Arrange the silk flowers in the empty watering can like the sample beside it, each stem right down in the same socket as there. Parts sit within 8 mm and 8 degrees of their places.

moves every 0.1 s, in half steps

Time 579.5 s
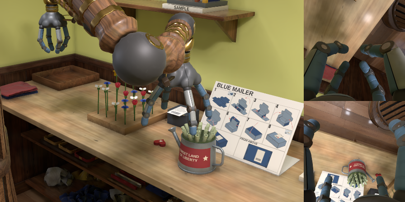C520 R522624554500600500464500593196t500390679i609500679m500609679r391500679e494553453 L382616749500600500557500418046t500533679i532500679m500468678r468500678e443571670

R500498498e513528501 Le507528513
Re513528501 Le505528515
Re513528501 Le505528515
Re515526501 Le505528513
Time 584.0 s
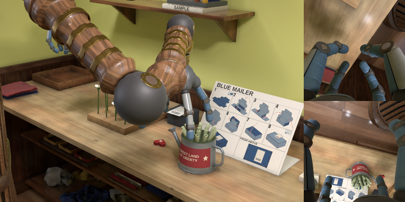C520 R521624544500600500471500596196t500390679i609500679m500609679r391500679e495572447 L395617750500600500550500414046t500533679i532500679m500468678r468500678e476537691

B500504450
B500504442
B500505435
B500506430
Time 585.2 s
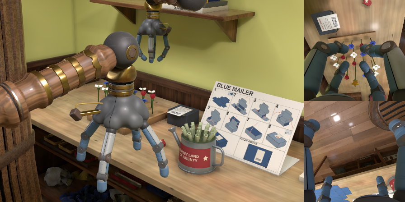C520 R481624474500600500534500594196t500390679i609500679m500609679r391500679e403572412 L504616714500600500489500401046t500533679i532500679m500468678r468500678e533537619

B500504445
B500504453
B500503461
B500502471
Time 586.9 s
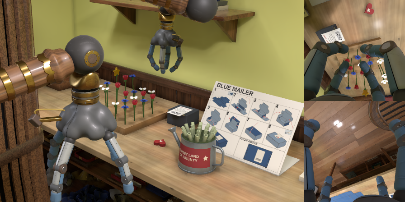C520 R466624462500600500549500587196t500390679i609500679m500609679r391500679e375572413 L513627709498600504479503402046t500533679i532500679m500468678r468500678e540546607

L437552567511486502500e489548552
L435554567511484504500e486546550
L435556567511486504500e483546553
L436556565513486501500e480546549
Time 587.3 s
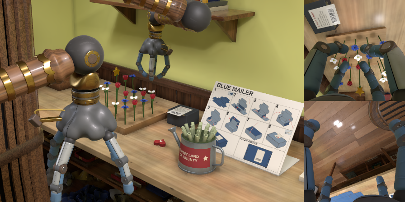C520 R466624461500600500549500587196t500390679i609500679m500609679r391500679e375572413 L500640724495599510490509401046t500533679i532500679m500468678r468500678e537556621

L443558559513486501500e478546542
L450556552511488502500e477544536
L465550536509492502500e480536521
L479540519506494501500e487524507
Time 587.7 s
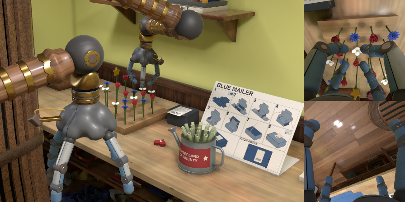C520 R466624462500600500549500587196t500390679i609500679m500609679r391500679e375572413 L489652736492598516499516401046t500533679i532500679m500468678r468500678e532565630

L491522506
hold
L498498498
hold
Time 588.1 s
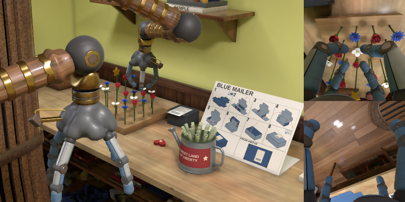C520 R466624461500600500549500587196t500390679i609500679m500609679r391500679e375572413 L488656737492598517500517402046t500533679i532500679m500468678r468500678e531566630

hold
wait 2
L500498498
hold
hold
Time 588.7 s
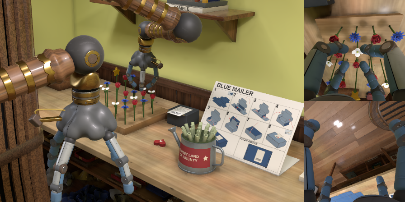C520 R466624462500600500549500587196t500390679i609500679m500609679r391500679e375572413 L488656737492598517500517402046t500533679i532500679m500468678r468500678e531566630

hold
L507512494
L516526490
L516532490502500500500
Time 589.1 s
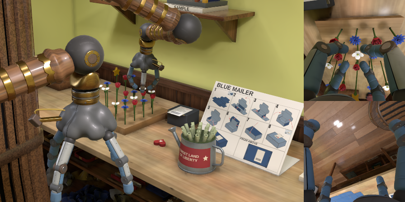C520 R466624462500600500549500587196t500390679i609500679m500609679r391500679e375572413 L490658736492598517500517401046t500533679i532500679m500468678r468500678e531568629

L511534494
L503536497
L498540498e492514502
L496540499
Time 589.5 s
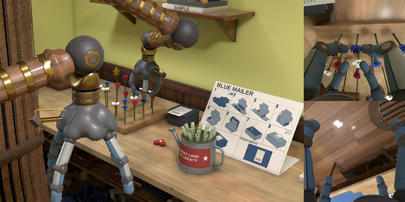C520 R466624461500600500549500587196t500390679i609500679m500609679r391500679e375572413 L492667735492598518500518402046t500533679i532500679m500468678r468500678e529571627

L498538498t500499500i499500500m500501501r501500501
L498538498t500497499i496500499m500503499r503500499
L497540497t500498500i498500500m500501500r501500500
L497538495t500498500m500502500r502500500
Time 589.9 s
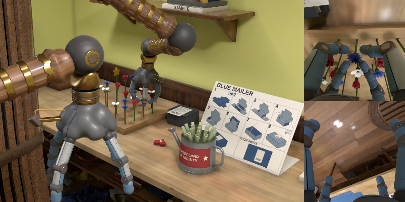C520 R466624462500600500549500587196t500390679i609500679m500609679r391500679e375572413 L492676734492598518500518402042t500531678i530500678m500469678r469500678e526576628

L499536496t500498499i497500499m500504499r504500499e492512500
L497530497t500498500i498500500m500501500r501500500e494508501
L497522497t500493500i493500500m500505500r505500500
L497510497t500490501i490500501m500510501r510500501
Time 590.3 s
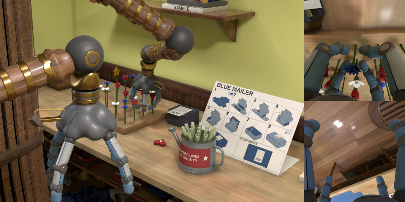C520 R466624462500600500549500587196t500390679i609500679m500609679r391500679e375572413 L492683734492598518500518402036t500527679i528500679m500472678r472500678e525578628

L500502498t500489500i489500500m500511500r511500500
Lt500495500i494500500m500507500r507500500
Lt500495500i494500500m500506500r506500500
Lt500495500i495500500m500505500r505500500
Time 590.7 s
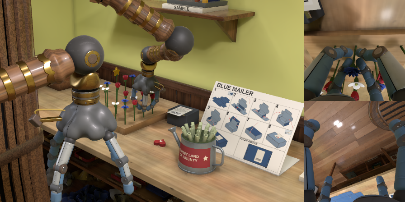C520 R466624462500600500549500587196t500390679i609500679m500609679r391500679e375572413 L492684733492598518500518402017t500518679i518500679m500482679r482500679e525578628

Lt500495500i494500500m500505500r505500500
Lt500495500i494500500m500506500r506500500
Lt500495500i494500500m500506500r506500500
Lt500495499i493500499m500506499r506500499
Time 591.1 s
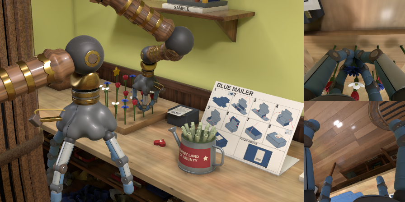C520 R466624462500600500549500587196t500390679i609500679m500609679r391500679e375572413 L492684733492598518500518402005t500512680i512500680m500487680r487500680e525578628

L498496500t500496499m500507499r507500499
L498490500t500496497i493500496m500507496r506500496
L498480500t500493495i490500493m500510493r511500493
L498468500r510499493
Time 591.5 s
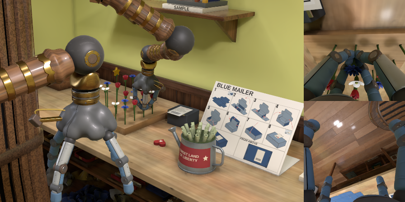C520 R466624462500600500549500587196t500390679i609500679m500609679r391500679e375572413 L492682733492598518500518402001t500511679i510500680m500490679r489500680e525578627

L496460501t500494497m500508495
L496456501i491500495r509500495e514478497
L496458501e514478499
L498474500
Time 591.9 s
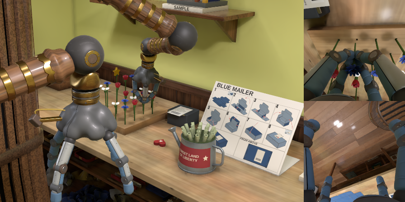C520 R466624462500600500549500587196t500390679i609500679m500609679r391500679e375572413 L492673734492598518500518402001t500510679i510500679m500489679r490500679e528574627

hold
hold
hold
hold
L499480486500506500500
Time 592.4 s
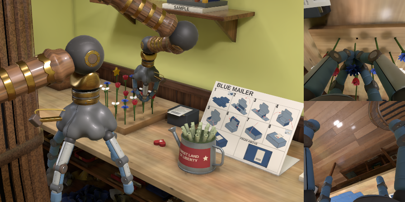C520 R466624462500600500549500587196t500390679i609500679m500609679r391500679e375572413 L492672734492598518500518402001t500510679i510500679m500489679r490500679e528573627

L503460469500510502500
L512452442500514502500
L518454420502516502500t500493496i490501494m499510494r510500494e513478407
L521456407502518500500i489501494m499511494r511500494e508476394
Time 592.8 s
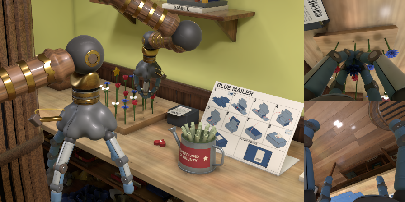C520 R466624462500600500549500587196t500390679i609500679m500609679r391500679e375572413 L495663722493598520490519402001t500510679i510500679m500489679r490500679e530570612

L520460402500518500500t500492495i488501493m499512493r512500493e501476389
L520464402500518500500e494476387
L522466401500520500500e487472384
L521468399500520498500e481470383
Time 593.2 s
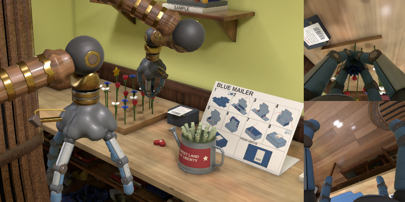C520 R466624461500600500549500587196t500390679i609500679m500609679r391500679e375572413 L500654700497597522476521405000t500509678i510500679m500490679r490500679e529565587

L521468399500520498500e473468385
L523468399500520498500e464466383
L523470399500520498500e459460384
L523472399502520498500e451454386
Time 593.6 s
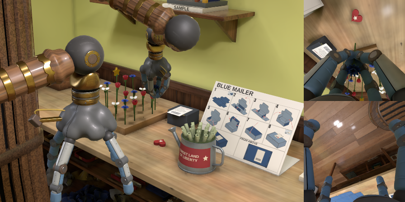C520 R466624461500600500549500587196t500390679i609500679m500609679r391500679e375572413 L506647678502597524462523410000t500509678i510500679m500490679r490500679e521558562

L521474399502520498500e441454388
L524474401502520498500t500494496i490501494m499510494r510500494
L524476401502520498500t500494497i491501495m499509495r509500495
L524480401501520496500t500495497m499508496
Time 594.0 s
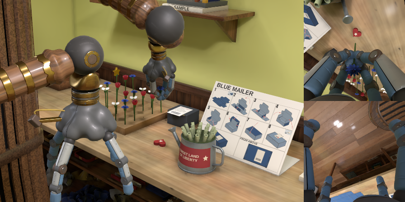C520 R465624461500600500549500587196t500390679i609500679m500609679r391500679e375572413 L511642655508596525449526418000t500510678i510500679m500490678r490500679e506548538

L525484398501520494500i492500496
L525486398503522493500t500494497e403452419
L528490400502524489500e398458426
L522494403501524484500
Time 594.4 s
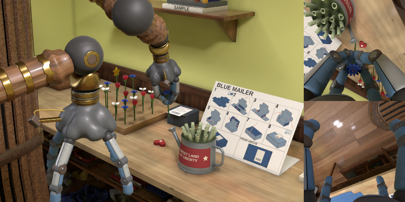C520 R465624461500600500549500587196t500390679i609500679m500609679r391500679e375572413 L518638632518595525438531428001t500510679i510500679m500490679r490500679e484539519

L517498410500524480500
L513502436501522475500i491501495m499509495
L506508462501518475500t500493496i489501494m499510494r510500494
L503510485499514478500t500492495i488501493m499511493r511500493
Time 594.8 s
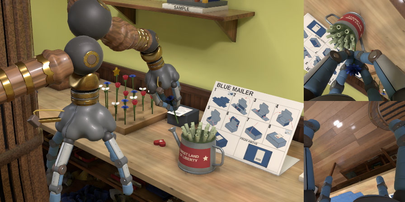C520 R465624461500600500549500587196t500390679i609500679m500609679r391500679e375572413 L521639616537590522433542439001t500510679i510500679m500490679r490500679e459543510

L502508498498510482500m499512493r512500493
L501506504498506490500
Lt500495497i492501495m499508496r508500495
L501500504
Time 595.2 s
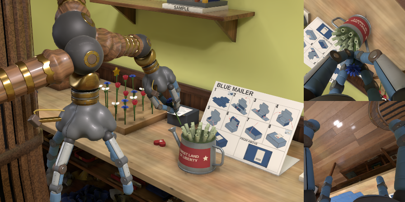C520 R465624461500600500549500587196t500390679i609500679m500609679r391500679e376572413 L522640616545587519434547442000t500510678i510500679m500490679r490500678e451551511

hold
Lt500494497
hold
L499500506
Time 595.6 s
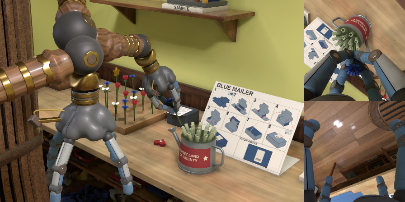C520 R465624461500600500549500587196t500390679i609500679m500609679r391500679e375572413 L522640616545587519434547442001t500510679i510500679m500490679r490501678e451551511

hold
hold
L499500504
hold
hold
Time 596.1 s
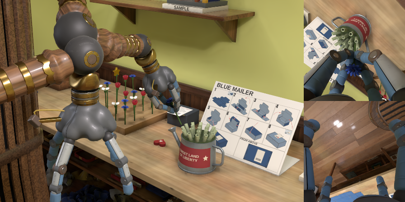C520 R465624461500600500549500587196t500390679i609500679m500609679r391500679e375572413 L522640616545587519434547442001t500510679i510500679m500490679r490501678e452551511

L501510506
L504520511
L505524513502500498500
L506522511
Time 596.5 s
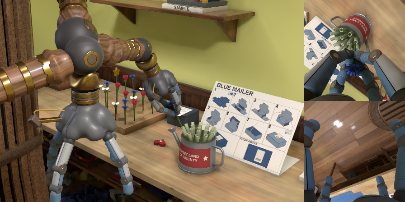C520 R465624461500600500549500587196t500390679i609500679m500609679r391500679e375572413 L523644618546587520434548442001t500510679i510500679m500490679r490501678e452555512

hold
L499504504
hold
hold
hold
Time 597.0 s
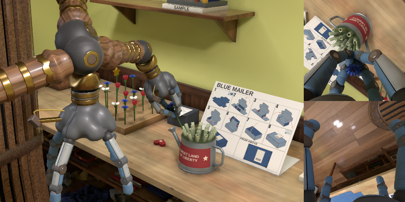C520 R465624461500600500549500587196t500390679i609500679m500609679r391500679e375572413 L523645618546586520434548442001t500510679i510500679m500490679r490501678e452556513

hold
L500498502
L502498500
hold
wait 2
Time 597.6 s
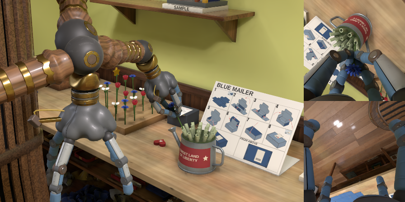C520 R465624461500600500549500587196t500390679i609500679m500609679r391500679e375572413 L524645618546586520434548442001t500510679i510500679m500490679r490501678e452556513

L499506504
L501512506
L503514505
L505514505i492500497m500508496r508499496e511502506
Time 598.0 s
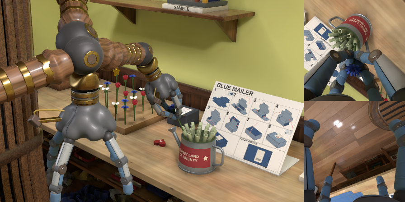C520 R465624461500600500549500587196t500390679i609500679m500609679r391500679e375572413 L524647618546586519434548442001t500510679i510500679m500490679r490500678e452557513

L506516507
L508518507
L508518507
L508518507
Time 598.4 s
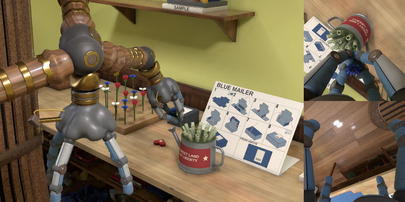C520 R465624461500600500549500587196t500390679i609500679m500609679r391500679e375572413 L526651619546586520434548442001t500510679i510500680m500490679r489500679e454559514

L505518505
L505516505
hold
hold
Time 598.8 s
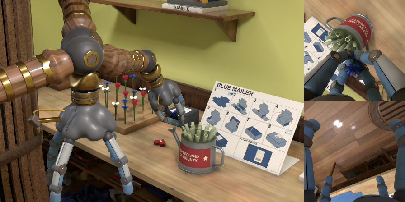C520 R465624461500600500549500587196t500390679i609500679m500609679r391500679e375572413 L527654619546586520434548442001t500510679i510500680m500490679r489500679e455561515

Lt500493496i491501494m499510494r510500495
Li492501495m499508495r509500495
Lt500495497i494501496m500506496r506500496
Lt500498499i498500499m500502499r502500499
Lt500501500i500500501m500499500r499500500
Lt500502500i501500500m500499500r499500500
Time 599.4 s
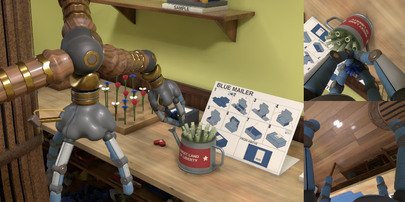C520 R465624461500600500549500587196t500390679i609500679m500609679r391500679e375572413 L527654619546586520434548442002t500511679i511500680m500489679r489500679e455562515

Lt500502500i502500500m500498500r498500500
Lt500502500i502500500m500498500r497500500
Lt500505500i507500500m500495500r494500500
Lt500510500i512500499m500490500r489500500
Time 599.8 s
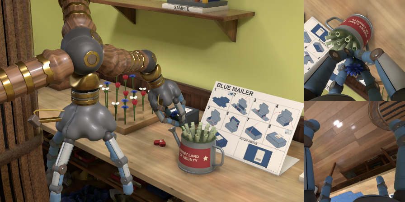C520 R465624461500600500549500587196t500390679i609500679m500609679r391500679e375572413 L527654619546586520434548442008t500514679i514500680m500486679r486500679e455562515

Lt500515500i515500499m500485500r485500500
Lr489500500
hold
hold
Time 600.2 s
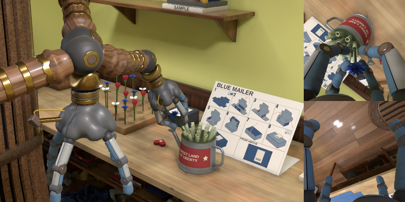C520 R465624461500600500549500587196t500390679i609500679m500609679r391500679e375572413 L527654619546586520434548442036t500528679i527500679m500472679r472500679e455562515

hold
hold
L501494522
L501488543
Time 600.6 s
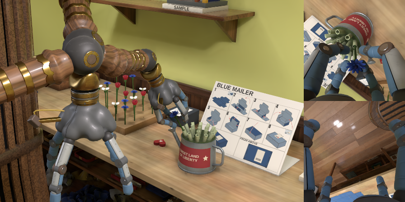C520 R465624461500600500549500587196t500390679i609500679m500609679r391500679e375572413 L527653622546586520434548442038t500529679i528500679m500471679r472500679e456563516

L501484553
L500482555498500500500
L497478560
L494476567497496503500e559528536
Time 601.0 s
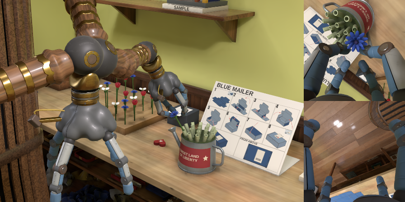C520 R465624461500600500549500587196t500390679i609500679m500609679r391500679e375572413 L527649634546587519434547442038t500529679i528500679m500471679r472500679e463570522

L483480583493490506500e583532554
L472486598489486506500t500499500e594542574
L463494604485484507500
L457500603486484509500
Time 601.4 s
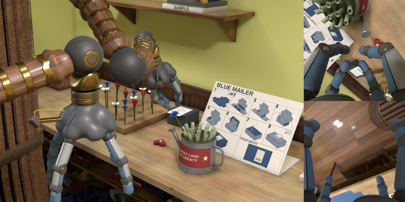C520 R466624461500600500549500587196t500390679i609500679m500609679r391500679e375572413 L521646655539591516439538431037t500528679i528500679m500471679r472500679e483579538

L451506603486482511500
L448508601486480511500i499500500m500501500
L448510599486478511500e559540614
L447510597486478513500e552536616
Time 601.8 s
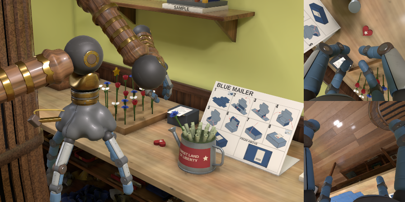C520 R465624461500600500549500587196t500390679i609500679m500609679r391500679e375572413 L509648676528595511448525419036t500528679i528500679m500472679r472500679e498590563

L447512595486478513500e539534616
L445514596488478513500e529532616
L443516596488476513500e521526614
L445516596491476514500e514522612
